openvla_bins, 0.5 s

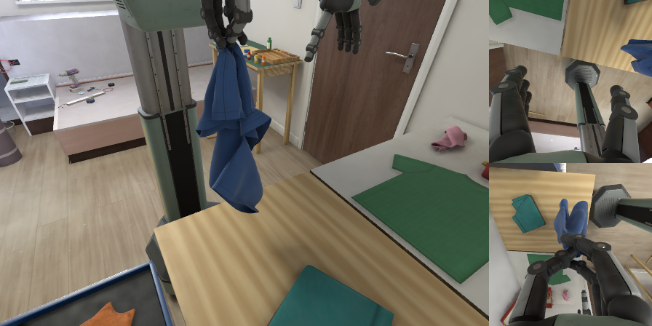R -23 -209 444, 1 81 58, -59 -46 66, 0, tips 0 2 141, 23 -6 142, 0 18 149, -23 -4 142. L 213 -280 656, 0 81 59, -80 36 -48, 126, tips 0 76 145, 23 -74 147, 0 -74 147, -23 -74 147. Base. Camera 594, 0 -81 -59

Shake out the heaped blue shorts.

128 128 128 128 128 128 0 128 128 128 128 128 128 128 128 128 128 128 128 128 128 128 128 128 128 255 128 128 128 128 128 128 128 128 128 128 128 128 128 128 128
